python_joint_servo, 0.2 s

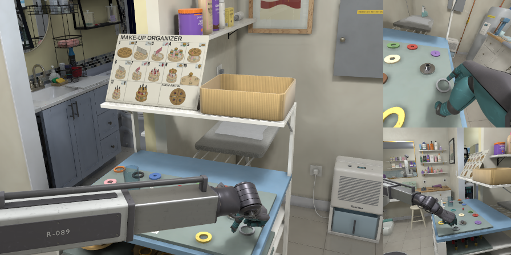R joints 40 81 191 38 -57 -25, 693 -370 66, 13 40 -91, 94 -34 -2, 37, tips 15 9 122, 16 86 122, 6 36 87, -9 32 78, -19 32 71. Torso joints 697. Base. Camera -277 -718 775, 83 44 -35, 46 -89 -4
arm.servo_j([0.695, 1.421, 0.191, 0.661, -0.999, -0.443])
arm.gripper.move(0.037)
arm.move_thumb(0.015, 0.009, 0.122)
arm.move_index(0.016, 0.086, 0.122)
arm.move_middle(0.006, 0.036, 0.087)
arm.move_ring(-0.009, 0.032, 0.078)
arm.move_little(-0.019, 0.032, 0.071)
torso.move(0.697)
base.move(0.000, 0.000, 0.000)

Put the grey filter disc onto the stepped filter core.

arm.servo_j([0.672, 1.427, 0.214, 0.649, -0.986, -0.412])
arm.move_index(0.015, 0.086, 0.122)
arm.move_ring(-0.009, 0.031, 0.078)
arm.move_little(-0.018, 0.032, 0.071)
